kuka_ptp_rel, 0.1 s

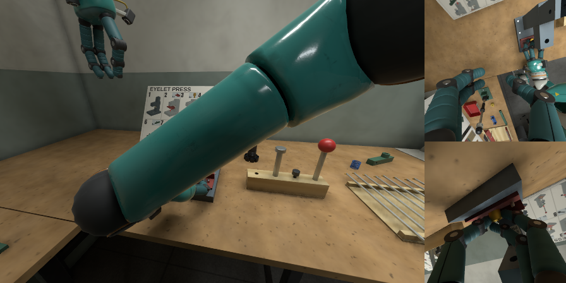R joints 102 -3 -110 77 31 -93 66, 499 119 45, 87 -15 -48, 34 87 35, 5, tips 0 -15 145, 12 18 147, -12 -3 143. L joints 104 80 -67 97 103 -99 113, 496 307 307, -1 0 -100, -33 -94 0, 36, tips 0 27 145, 12 -26 146, -12 -26 147. Torso joints 434. Base. Head 11 23. Camera 194 18 284, 90 17 -39, 19 -98 0

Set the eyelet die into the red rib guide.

R: GRIP(7.9)
R: SET_thumb({thumb_x 0.0, thumb_y -1.4, thumb_z 0.2})
R: SET_index({index_x 0.0, index_y 2.3, index_z 0.2})
R: SET_middle({middle_x 0.0, middle_y 2.4, middle_z 0.5})
L: GRIP(36.1)
